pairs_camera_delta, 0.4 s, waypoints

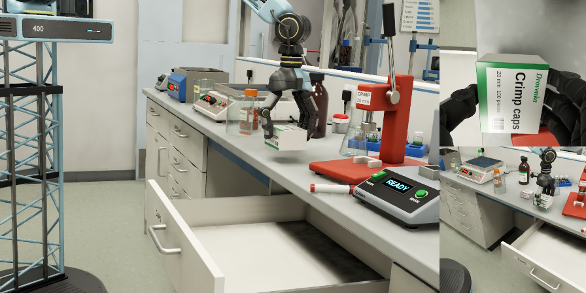R 185 -43 1505, -4 98 20, 95 -2 31, 76, tips 0 -53 176, 30 47 178, 0 47 178, -30 47 178. Camera 1269, 5 -98 -20

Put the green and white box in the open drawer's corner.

position x=-133 y=-1 z=-70 rotation rx=+0.1 ry=+0.0 rz=+0.3 grip=-15 thumb thumb_x=+0 thumb_y=+8 thumb_z=+0 index index_x=+0 index_y=-5 index_z=+0 middle middle_x=+0 middle_y=-5 middle_z=+0 ring ring_x=+0 ring_y=-5 ring_z=+0
